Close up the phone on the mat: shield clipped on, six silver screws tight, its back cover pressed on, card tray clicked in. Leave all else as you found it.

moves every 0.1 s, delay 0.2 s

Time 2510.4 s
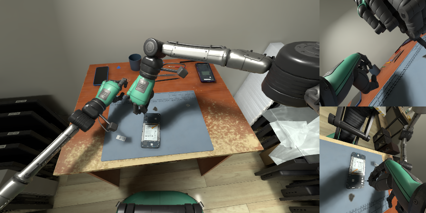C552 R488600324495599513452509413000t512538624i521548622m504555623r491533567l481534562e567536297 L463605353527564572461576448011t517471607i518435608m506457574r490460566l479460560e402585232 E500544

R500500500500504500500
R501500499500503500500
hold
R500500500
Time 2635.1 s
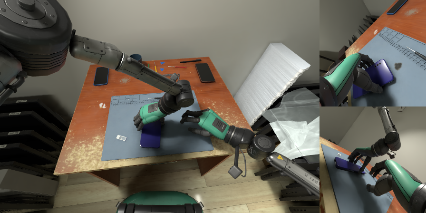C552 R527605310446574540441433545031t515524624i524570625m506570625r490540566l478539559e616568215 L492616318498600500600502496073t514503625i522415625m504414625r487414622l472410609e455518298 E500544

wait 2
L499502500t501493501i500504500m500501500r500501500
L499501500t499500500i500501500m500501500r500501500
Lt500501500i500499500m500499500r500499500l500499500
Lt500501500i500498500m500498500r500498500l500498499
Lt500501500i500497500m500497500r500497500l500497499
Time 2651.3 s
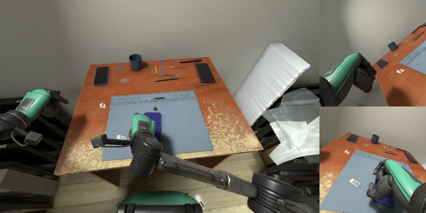C552 R474607304466593516516489598017t517525606i517568608m506544574r490540566l479539560e565594254 L413594327512581557484559421000t521456580i517452625m506456574r490460567l478461560e375532210 E500544

R483511498493508500500e473501497
R492517499497504500500e490502496
R498519500499502500500e500502495
R500516500e504502496
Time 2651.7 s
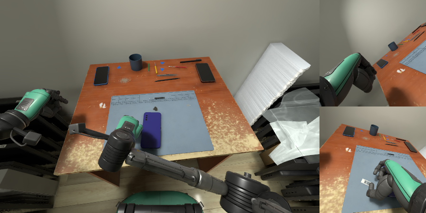C552 R466612303468594510529500596017t517525606i517568608m506544574r490540566l479539560e553594253 L413594327512581558484559421000t521456580i517452625m506456574r490460567l478461560e375531210 E500544

R500509500
hold
hold
hold
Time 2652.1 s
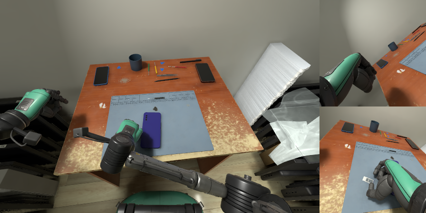C552 R466615303467594510529500596017t517525606i517568608m506544574r490540566l479539560e553595252 L413594327512581558484559421000t521456580i517452625m506456574r490460567l478461560e374531210 E500544

R500503500
R500506500500499500500
R500508499
R500507499
R500506500
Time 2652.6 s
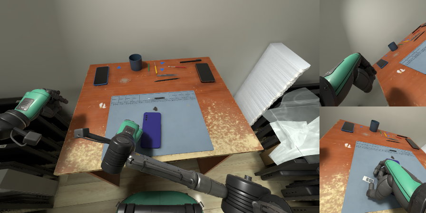C552 R466617303467594510529500596017t517525606i517568608m506544574r490540566l479539560e554595252 L413594327512581558484559421000t521456580i517452625m506456574r490460567l478461560e375532210 E500544

R500504500
R500503500
R500502500
hold
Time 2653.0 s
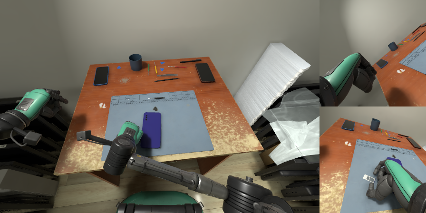C552 R466619303467594510529500596017t517525606i517568608m506544574r490540566l479539560e554595251 L413594327512581558484559421000t521456580i517452625m506456574r490460567l478461560e375531210 E500544

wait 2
R500500500
R500501500
hold
R501501500
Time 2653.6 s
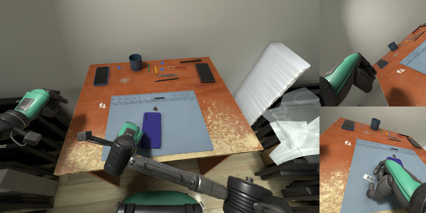C552 R466620303467594510529500596017t517525606i517568608m506544574r490540566l479539560e555595251 L413594327512581558484559421000t521456580i517452625m506456574r490460567l478461560e375531210 E500544

Rt501501500
hold
R500501500
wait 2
Rt500505500i500495500
R500500500
hold
Ri501495500
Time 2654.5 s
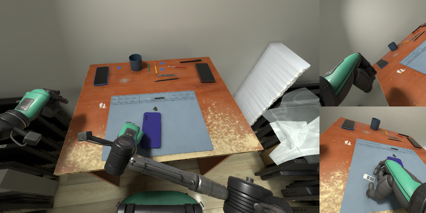C552 R466620303467594510529500596012t518528606i517565608m506544574r490540566l479539560e555596251 L413594327512581558484559421000t521456580i517452625m506456574r490460567l478461560e375532210 E500544

Rt500502500
Rt500502500i501495500
Rt500503500i500495500
Rt500504500i500495500
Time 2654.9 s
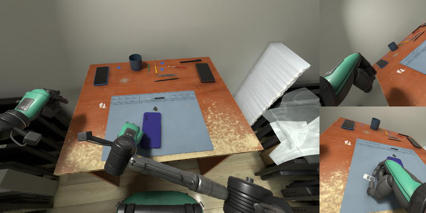C552 R466620303467594510529500596007t518530606i518561608m506544574r490540566l479539560e555596251 L413594327512581558484559421000t521456580i517452625m506456574r490460567l478461560e375532210 E500544

Rt500502500i500498500
Rt500501499i500498499m500500499r500500499l500500499
Rt500504498i501496497m500500497r500500497l500500497
Rt500503498l501500497
Rm500500497r500500497
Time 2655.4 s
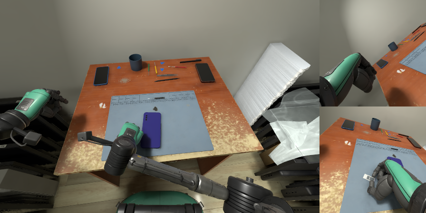C552 R466620303467594510529500596005t518532607i518558608m506544573r490540565l479539559e555596251 L413594327512581558484559421000t521456580i517452625m506456574r490460567l478461560e375532210 E500544

Rt500503498m500500497r500500497l501501498
Rt500501498i501496498m500500497r500500497l500500498
Rt500501499i501497499m500500497r500500497l500500498
Ri500497499m500500497r500501498l500501498
Rm500500499l500501499
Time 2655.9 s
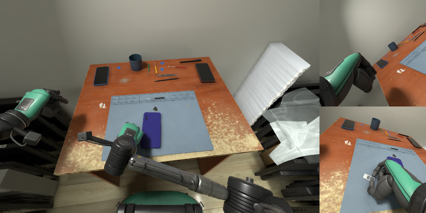C552 R466620303467594510529500596004t518532606i519559608m506544568r490540561l479539555e555596251 L413594327512581558484559421000t521456580i517452625m506456574r490460567l478461560e375532210 E500544

hold
Rt499501499
hold
Ri501497498
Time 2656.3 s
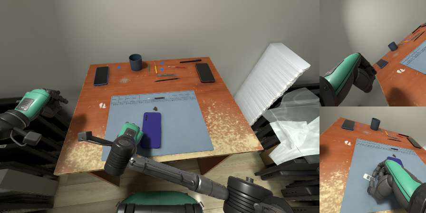C552 R466620303467594510529500596004t518532607i518559608m506544567r490541560l479540554e555596251 L413594327512581558484559421000t521456580i517452625m506456574r490460567l478461560e375532210 E500544

Rt500502499i501496498r499501500
Rt500502498m500501499r499501499l500500499
Rt499501499i500497499
hold
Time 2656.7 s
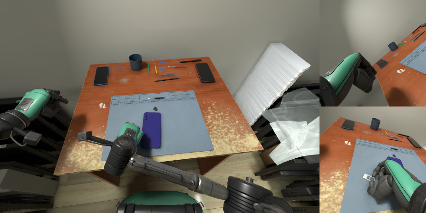C552 R466620303467594510529500596005t518532606i519559608m506544567r490541559l478541553e555596251 L413594327512581558484559421000t521456580i517452625m506456574r490460567l478461560e375532210 E500544

Rm500500501r500500501l501500501
hold
R500498500t500502499i501496498
R500496500m500500499r500500499l500500499
R500493500
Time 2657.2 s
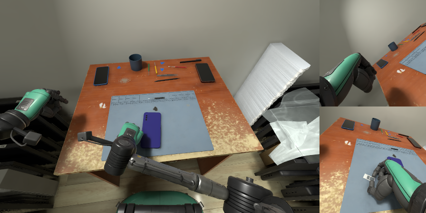C552 R466620303467594510529500596005t518532606i518559608m506544567r490542560l479541554e555596251 L413594327512581558484559421000t521456580i517452625m506456574r490460567l478461560e375532210 E500544

R500491500t499501499i500497499
R500488500m500500501l501500501
R500487500r500500501
R500488500
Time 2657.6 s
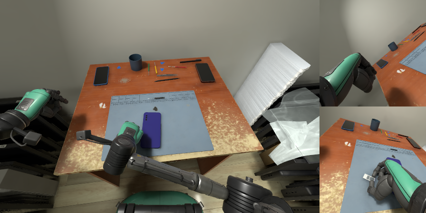C552 R466617303467594510529500596005t518532607i518559608m506544566r490541559l478540553e554595252 L413594327512581558484559421000t521456580i517452625m506456574r490460567l478461560e375532210 E500544

R500490500
R500493500
R500497500
hold
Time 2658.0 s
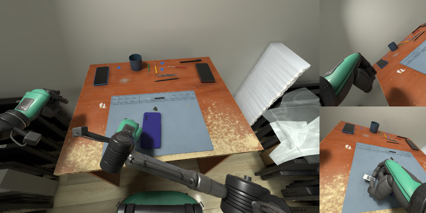C552 R466613303467594510529500596005t517532607i518559608m506544567r490541560l479540554e553595252 L413594327512581558484559421000t521456580i517452625m506456574r490460567l478461560e375531210 E500544

hold
R506500503500499500500
R514500507500497501500e517499504
R524499511500495501500e528498505
R530499514500494501500e534497503 L503500500
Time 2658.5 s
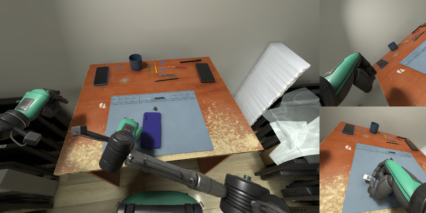C552 R467612303467594510528500596005t517532607i518559608m506544567r490541560l479540554e556595253 L413594327512581558484559421000t521456580i517452625m506456574r490460567l478461560e375532210 E500544

R534499516500494501500e536495501 L510500498500499501500
R534499516499494501500 L520502496500498501500
R534499516499494501500 L533504494500496500500
R533499516500493501500 L544506493500494500500
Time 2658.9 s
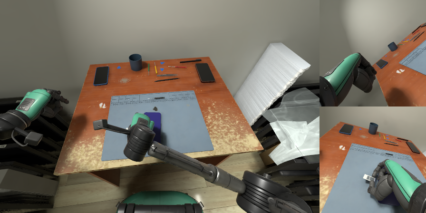C552 R481612310465594506519501598005t517532607i518559608m506544567r490541560l479540554e570593254 L417594326511581558484559421000t521456580i517452625m506456574r490460567l478461560e374530212 E500544

R534499516500493501500 L549506491500493500500
R534499516500494501500 L549507490500494500500
R534500515500495500500e533486499 L549506491500494500500
R533500514500496500500 L549506491500494500500
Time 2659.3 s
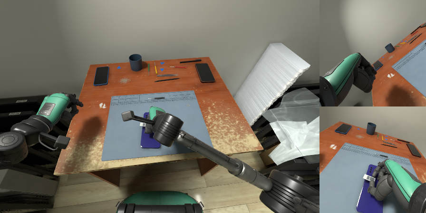C552 R493612315464593503511501599005t517532607i518559608m506544567r490541560l479540554e583590252 L432596323507581559491559420000t521456580i517452625m506456574r490460567l478461560e373531225 E500544

R534501514 L550506491499494500500
R534502514 L549506492500493501500
R531504512 L549505492500493501500
R527506510 L549505492500493500500
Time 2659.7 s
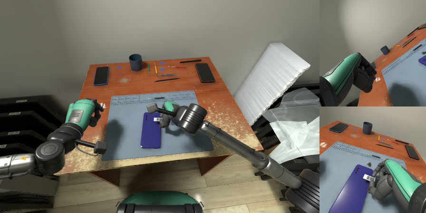C552 R506612321464593501506501600005t517532607i518559608m506544567r490541560l479540554e595584251 L452598319503581559497559419000t521456580i517452625m506456574r490460567l478461560e378537251 E500544

R516509506 L549505492500494500500
R506511503 L549506491500494500500
R497511500 L549506491500494500500e555534540
R493509500 L547506491500494500500e556531532
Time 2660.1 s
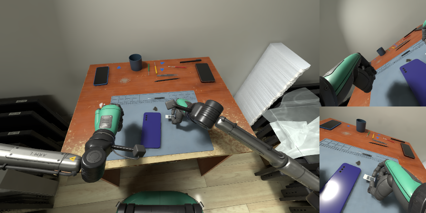C552 R515615324464593501506501600005t517532607i518559608m506544567r490541560l479540554e599582248 L471601316497581559505559419000t521456580i517452625m506456574r490460567l478461560e395550273 E500544

R493507500 L538509493500495500500e547525520
R495504500 L526513495500497500500
L512518498
L503520499
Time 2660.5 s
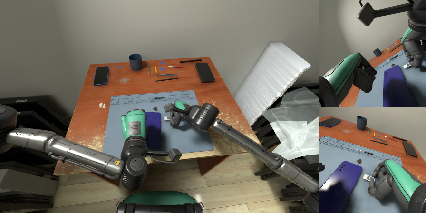C552 R513618324464593501506501600005t517532607i518559608m506544567r490541560l479540554e597583248 L488604312492581558511559420000t521456580i517452625m506456574r490460567l478461560e414561282 E500544

L500517500500500500500
L500513500
L500507500
hold
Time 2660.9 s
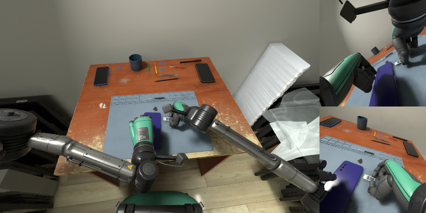C552 R513619324464593501506501600005t517532607i518559608m506544567r490541560l479540554e597583248 L490611312492581558512559420000t521456580i517452625m506456574r490460567l478461560e416565281 E500544

hold
R499500500
R498500500
R497500500501499499500
R496500501502499499500
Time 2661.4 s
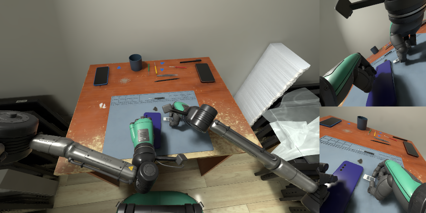C552 R512619324464593501506501600005t517532607i518559608m506544567r490541560l479540554e597584249 L490612312492581558511559420000t521456580i517452625m506456574r490460567l478461560e416565281 E500544

R496500501502499499500
R496500500502500499500t501500499i501497498m500500501r500500501l500500501
R497500500
R497500500501500499500
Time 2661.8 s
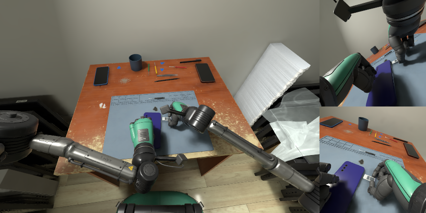C552 R511619325465594503505499600005t517532607i518559608m506544567r490541560l479540554e596584249 L490612312492581558511559420000t521456580i517452625m506456574r490460567l478461560e416565281 E500544

hold
hold
hold
R501500500499497501500
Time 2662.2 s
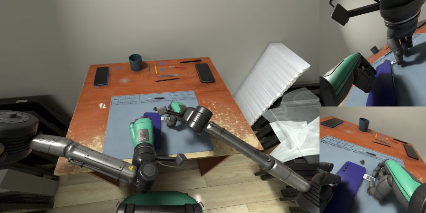C552 R510619325466594504505498600005t518532606i519558608m506544568r490542561l478540555e595585249 L490612312492581558511559420000t521456580i517452625m506456574r490460567l478461560e416565281 E500544

R501500501498495501500
R501500501499495501500
hold
hold
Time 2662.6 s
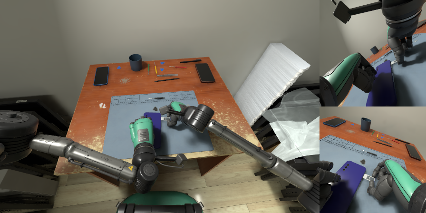C552 R510619325465594501500499600005t518532606i519558608m506544568r490542561l478540555e596583250 L490612312492581558511559420000t521456580i517452625m506456574r490460567l478461560e416565281 E500544

hold
R499500500
hold
R499500500
R499500500
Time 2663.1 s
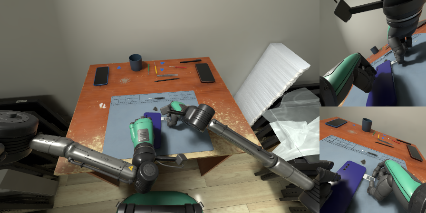C552 R510619325465594501499499600005t518532606i519558608m506544568r490542561l478540555e596583250 L490612312492581558511559420000t521456580i517452625m506456574r490460567l478461560e416565281 E500544

hold
R499500500
hold
hold
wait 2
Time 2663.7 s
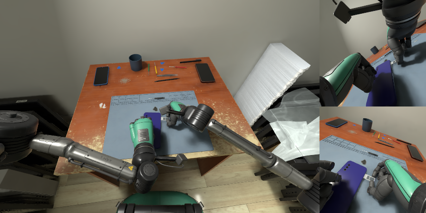C552 R510620325465594501499499600005t518532606i519558608m506544568r490542561l478540555e596584250 L490612312492581558511559420000t521456580i517452625m506456574r490460567l478461560e416565281 E500544

R499500500
hold
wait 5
R499499499
hold
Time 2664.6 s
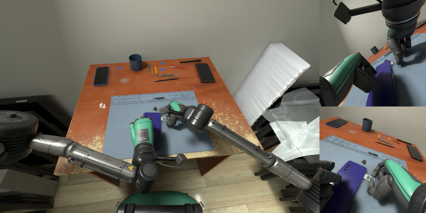C552 R509620325465594501499499600005t518532606i519558608m506544568r490542561l478540555e596584250 L490612312492581558511559420000t521456580i517452625m506456574r490460567l478461560e416565281 E500544

hold
hold
R500500501
R501500501499499500500
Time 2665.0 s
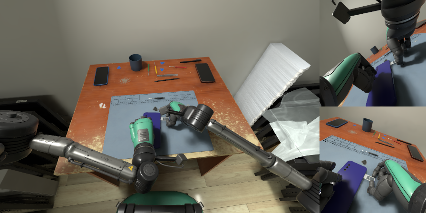C552 R509619325465594501499499600005t518532606i519558608m506544568r490542561l478540555e596584250 L490612312492581558511559420000t521456580i517452625m506456574r490460567l478461560e416565281 E500544

hold
R501499501
hold
hold
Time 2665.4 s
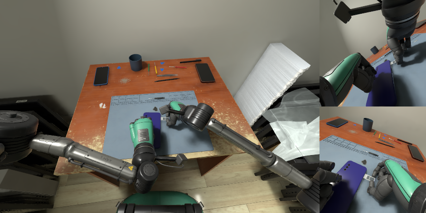C552 R509620325465594499498500600005t518532606i519558608m506544568r490542561l478540555e596583250 L490612312492581558511559420000t521456580i517452625m506456574r490460567l478461560e416565281 E500544

hold
R499500500
hold
R499500500
R499500500
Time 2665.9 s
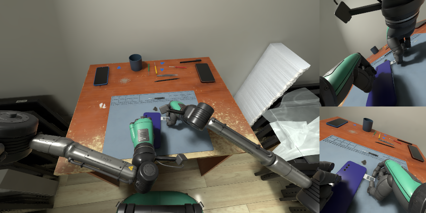C552 R509619326465594499498500600005t518532606i519558608m506544568r490542561l478540555e596584251 L490612312492581558511559420000t521456580i517452625m506456574r490460567l478461560e416565281 E500544

Re501498503
hold
hold
hold
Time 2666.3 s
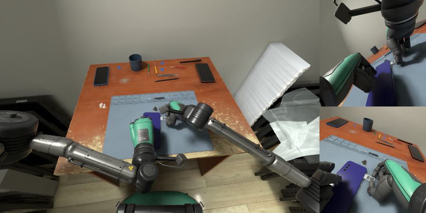C552 R509620326465594500499500600005t518532606i519558608m506544568r490542561l478540555e596583251 L490612312492581558511559420000t521456580i517452625m506456574r490460567l478461560e416565281 E500544

hold
hold
hold
hold
R499499499
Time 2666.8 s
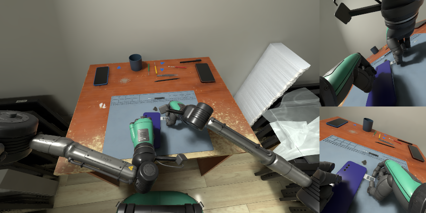C552 R509620326465594499498500600005t518532606i519558608m506544568r490542561l478540555e596583251 L490612312492581558511559420000t521456580i517452625m506456574r490460567l478461560e416565281 E500544

hold
hold
hold
hold
R500501500
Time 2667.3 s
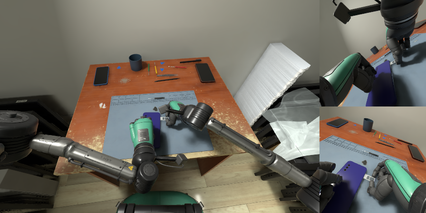C552 R509619325465594499498500600005t518532606i519558608m506544568r490542561l478540555e596583251 L490612312492581558511559420000t521456580i517452625m506456574r490460567l478461560e416565281 E500544

hold
R499500500
hold
hold
hold
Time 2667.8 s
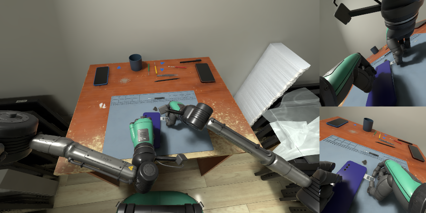C552 R509620325465594499498500600005t518532606i519558608m506544568r490542561l478540555e596583251 L490612312492581558511559420000t521456580i517452625m506456574r490460567l478461560e416565281 E500544

hold
Rt499502499i500498500
hold
hold
hold
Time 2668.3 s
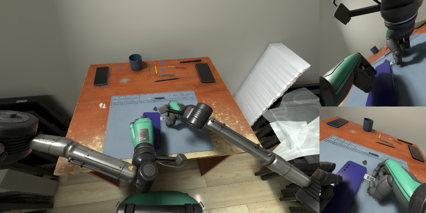C552 R509620325465594499498500600005t518532606i518559609m506544568r490542561l478540555e596583251 L490612312492581558511559420000t521456580i517452625m506456574r490460567l478461560e416565281 E500544

hold
hold
R501499500501499499500
R501499500502498498500
R501499501503497498500
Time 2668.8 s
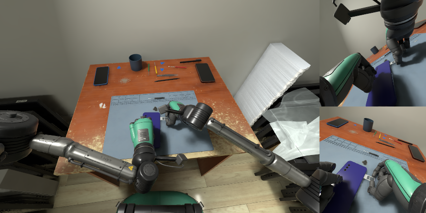C552 R509619325465594500498500600005t517532606i518559609m506544568r490542561l478540555e596583251 L490612312492581558511559420000t521456580i517452625m506456574r490460567l478461560e416565281 E500544

R500499501504497498500
R500499501504497498500
R500499500503498498500
hold
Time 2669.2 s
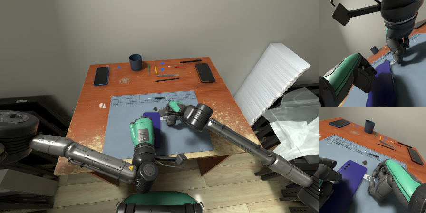C552 R509619326468595503494495600005t517533606i518559609m506544568r490542561l478540555e596583251 L490612312492581558511559420000t521456580i517452625m506456574r490460567l478461560e416565281 E500544

R500500500
hold
Rt500500499i500497497
hold
hold
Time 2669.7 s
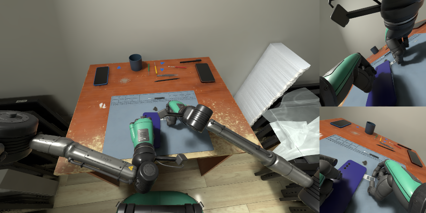C552 R509619326469595504493494600005t517532606i518559609m506544568r490542561l478540555e596583251 L490612312492581558511559420000t521456580i517452625m506456574r490460567l478461560e416565281 E500544

R500499499502501501500
hold
R500499499501502501500
hold
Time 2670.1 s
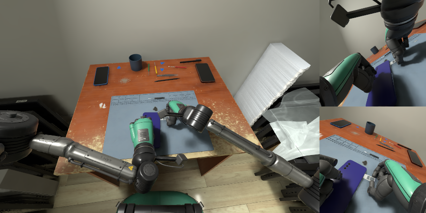C552 R509619326468595506494492600005t518532606i518559607m506544568r490542561l478540555e597583250 L490612312492581558511559420000t521456580i517452625m506456574r490460567l478461560e416565281 E500544

R499499500500501501500
hold
hold
hold
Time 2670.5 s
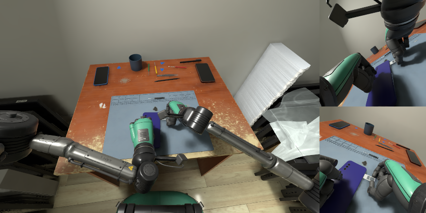C552 R509619326467594506496492600005t518532606i518559607m506544568r490542561l478540555e596583250 L490612312492581558511559420000t521456580i517452625m506456574r490460567l478461560e416565281 E500544

R500500500499499500500
R500500500497499500500
R501500501495498501500
R500500501494498501500
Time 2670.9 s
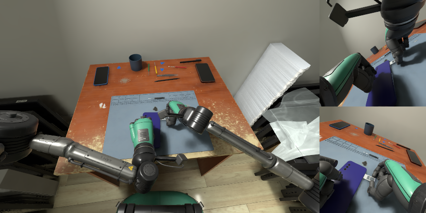C552 R509619326467594503495494600005t518532606i518559607m506544568r490542561l478540555e596583251 L490612312492581558511559420000t521456580i517452625m506456574r490460567l478461560e416565281 E500544

R501500501495498501500
R500500500496498501500
R500500500
hold
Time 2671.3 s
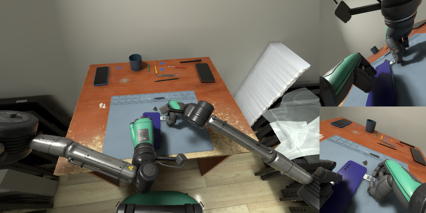C552 R509619326466594496492501600005t518532606i518559607m506544568r490542561l478540555e597582253 L490612312492581558511559420000t521456580i517452625m506456574r490460567l478461560e416565281 E500544

hold
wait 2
R499500500i500498500
hold
hold
